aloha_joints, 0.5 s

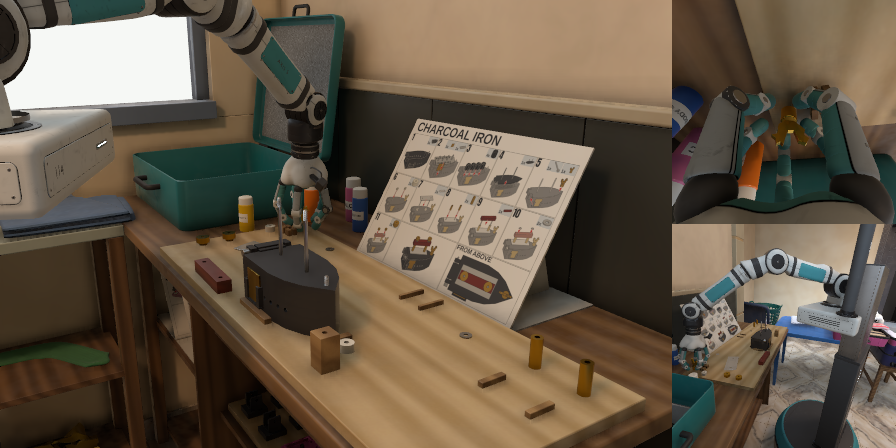R joints -53 71 57 8 47 -94, 463 586 38, -3 12 -99, -79 60 10, 43, tips 0 -30 147, 29 -9 147, 17 24 147, -17 24 147, -28 -9 147. Torso joints 768. Base. Camera 398 -746 428, 10 95 -29, 99 -10 -1
[-0.933, 1.248, 0.993, 0.135, 0.825, -1.644, 0.27, 0.000, -0.030, 0.147, 0.029, -0.009, 0.147, 0.017, 0.024, 0.147, -0.017, 0.024, 0.147, -0.028, -0.009, 0.147, 0.768, 0.000, 0.000, 0.000]

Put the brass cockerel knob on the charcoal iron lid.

[-0.936, 1.237, 1.016, 0.136, 0.812, -1.643, 0.21, 0.000, -0.024, 0.147, 0.025, -0.008, 0.147, 0.015, 0.020, 0.147, -0.014, 0.019, 0.147, -0.022, -0.007, 0.147, 0.768, 0.000, 0.000, 0.000]
